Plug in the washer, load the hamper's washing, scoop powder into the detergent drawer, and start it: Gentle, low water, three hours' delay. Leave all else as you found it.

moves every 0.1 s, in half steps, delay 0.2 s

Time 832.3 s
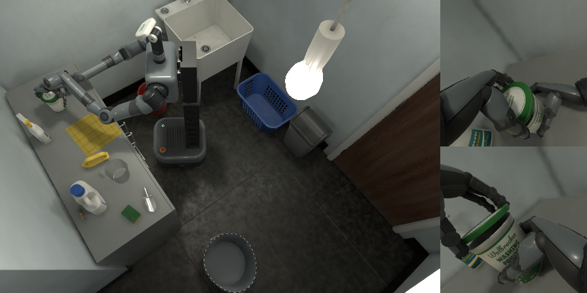C567 R263917498492526404400500508090t516493623i529603625m506596625r483594621e369890583 L263893499497600501598503479096t516509622i530390621m506387621r482394622e364871451

Li499522505
Li499522505
Li499522505
Li499522505
Li499522505
Li499522505
Li499522505
Li499522505m500507501
Ri498477504r500495500 Lt499472502i499519505
Rt502531503i499484503m500492499r500499500 L498494501t499479502i500515504m500506501r501510502
Rt501506501i500500499m500507498r499512498 L498484501t499483502i500513504r501509502
Rt501487495i501512494m500517496r498517496 L500476500t499486502i500511504r501508502
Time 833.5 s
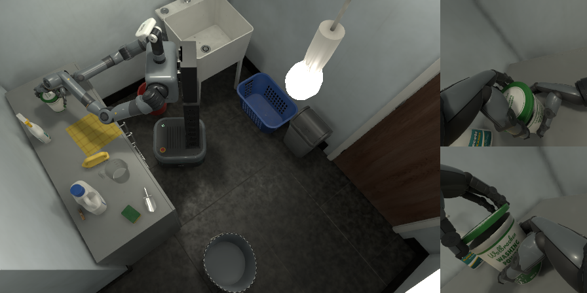C567 R263917498492526404400500508089t516493623i529602625m506596625r483594621e369890583 L263893499497600501598503479096t516509622i530390621m506387621r482394622e364871451

R498502501t501482493i502514493m500518495r498520494 L500470500t499489501i500511503m500505501r501507502
Rt500481491i501513493m500514495 L500464500t498490501i500513504
Rt500492496i501505497m500506497 L500458500t498491501i500512504
L500460500t498492501i500512504r501507501
L500462500t498493501i500511504
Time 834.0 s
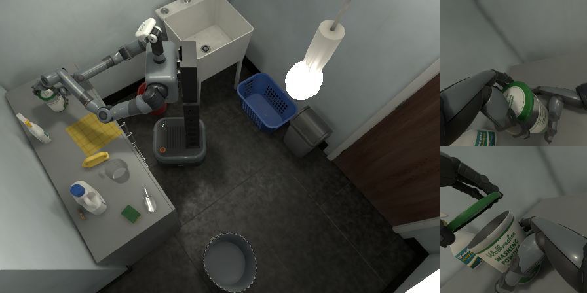C567 R262918498492526404400500508096t517477617i530617617m506617619r481616615e369890583 L262886499497600501598503479096t516509622i530389621m506386620r482393622e363867452

L500478500i500511504r500506501
L500490500t499492501i500510503m500504501r500505501
Li500509503
Li500509503
Li500509503
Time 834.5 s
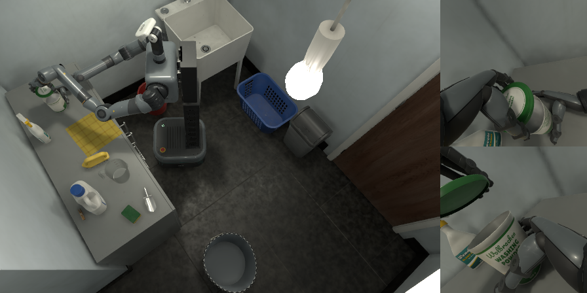C567 R263918498492526404400500508096t517476616i530617617m506617618r481617615e369890583 L262879499497600501598503479096t516510622i530390621m506387621r482394621e362865452

hold
R501496504 L509494495499500503500
R501490515 L528480483499498504500
R505484530 L549464470501496508500
R507480549 L562450460502494510500
R508480563 L571444455502494510500
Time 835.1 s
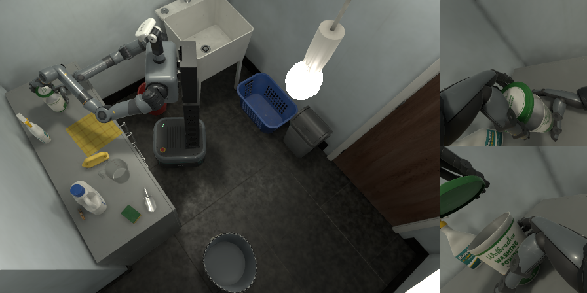C567 R262916501492526404400500508096t517476616i530617617m506617618r481617615e370890586 L266876497494600501598506480096t516510622i530389621m506387621r482394621e364868446

R508480574 L570442453500494511500e529516440
R508472569501496497500t500501500r500499501 L564444447500492513500
R510456552505490490500t500505502i500497501m500498500 L553444436500492513500
R517442530507486485500t500501500i500499501m500501500r500498502 L540448424500492513500
R527432516510486481500t500504502i500498501m500499501e491452552 L526450414500492513500
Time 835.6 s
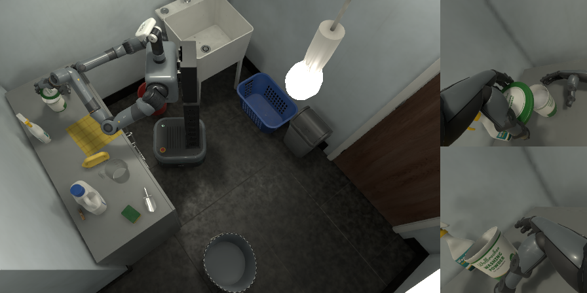C567 R265910517494527404400502507096t517477617i530617617m506617618r481617615e373888599 L283862484482598501597518486096t516510622i530389621m506387621r482394621e372873431

R536432506511492483500t500499500i500501500m500500501 L517454411503492514500
R538438495510500488500t499500500i500499500m500499500r500498501 L510456409501492515500
R539446479507504491500t500504501i500498501m500499500r500498501 L506456411501492515500
R539448467508506493500t500502501i500497502m500497502r500498501 L505456409501492515500t500493501i500509503
R538448459511510494500t500501500i500499501m500498501r500498501 L505458409501492515500
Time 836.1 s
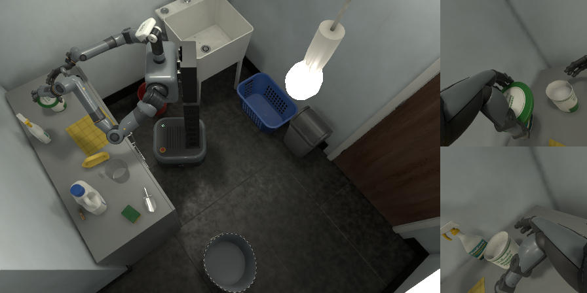C567 R273894520504536407401515502096t517480618i530615618m506616619r481615617e374879611 L288849461469595500595531494096t516510622i530389621m506387621r482394621e380874420

R541444449511516496500t500498500i500501500m500500501 L505458409501492515500
R545442441512520498500t500501501i500498501m500499501r500498501 L507458413501492515500
R547444436512524498500t500503501 L507462419501492515500
R544448433513528500500t500502501i500499501 L504466428500494513500
R540458428512532504500r500498501 L502474442500494511500
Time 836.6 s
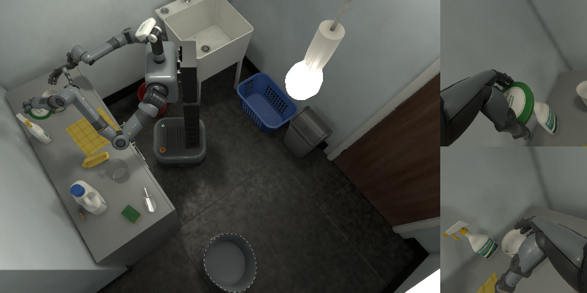C567 R284879507493546411403519517096t517481619i530613619m506614621r482612618e372882606 L289837437456590499590544501096t516510622i530389621m506387621r482394621e387873412

R535466426511532507500t500505502i500498501m500498501r500498501e466504425 L502482459
R533476422509532507500t500503501i499495502m500496502r500498501e466496417 L501492480499498503500
R533480420510530509500i500497501m500499500r500498501
R531486421509528512500t500497499i500500501m500499500r500499500
R529488428507526512500t500501501i500497502m500496502r500498501
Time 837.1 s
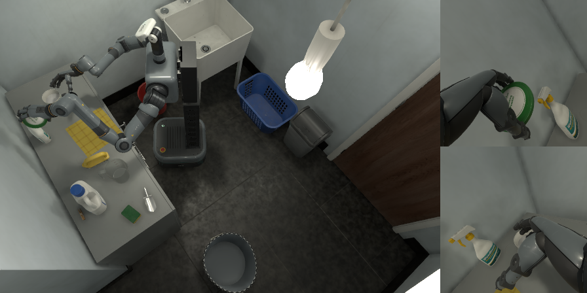C567 R294869486463554424413510549096t517486621i529609622m506611622r482609620e364882585 L290832425450587497587550504096t516510622i530389621m506387621r482394621e389872410

R522492439506522511500t500502502 L500500500
R516496456503516509500t500502501i500497501m500501500e490484444
R507498478501508504500t500505502i500496502m500499500
Rt500502501i500501500m500499500
R499500503500500500500i500501500m500498501
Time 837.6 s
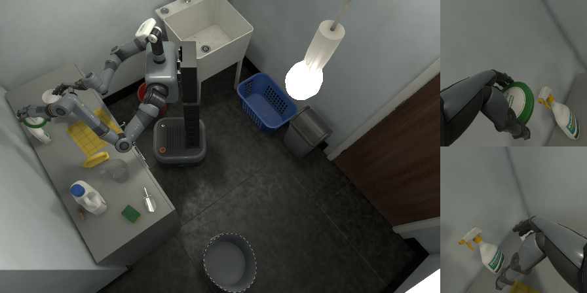C567 R298868472446553434423500563096t517486621i529606623m506609623r482607621e360879567 L290832425450587497587550504096t516510622i530389621m506387621r482394621e389873410

Ri500501500
Rt500499500
hold
hold
Rr500499500
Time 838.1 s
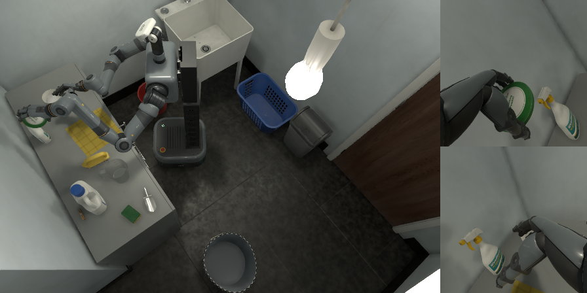C567 R298867472446553435423500564096t517488622i529605624m506607624r482607621e360879567 L290832425450587497587550504096t516510622i530389621m506387621r482394621e389873410

Rr501484502
Ri500502499r504454492
Rt500499500r505438464 Lt498493501i500509503
Rr503455447
Rr501482457
Rr500497483 Li500508503
